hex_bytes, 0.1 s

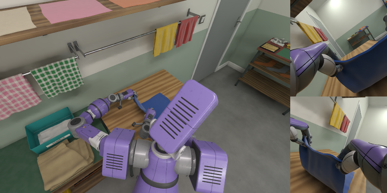R 41 887 613, -5 77 63, 45 -55 71, 0, tips 15 48 120, 20 59 126, 5 57 125, -12 51 121. L -65 886 760, 44 83 34, -66 56 -51, 0, tips 20 -48 121, 21 -60 126, 5 -50 122, -13 -51 122. Base. Camera 1052, 2 75 66, 100 -2 0

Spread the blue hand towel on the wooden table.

7FF78D83D800800800FFF800800800800800800800800800800800800800871839800800800FFF800800800800800800800800800800800800800800800
